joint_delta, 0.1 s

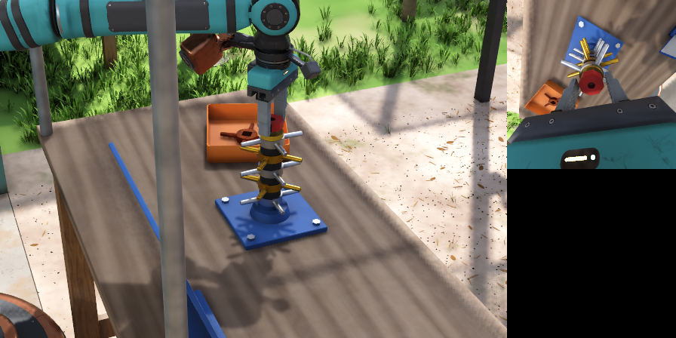R joints 25 9 79 0 92 -153, 682 -285 213, 0 0 -100, -78 -62 0, 49. Camera 103 -1528 951, 34 78 -52, 92 -40 1

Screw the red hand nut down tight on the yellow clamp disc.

R500500500500501498477
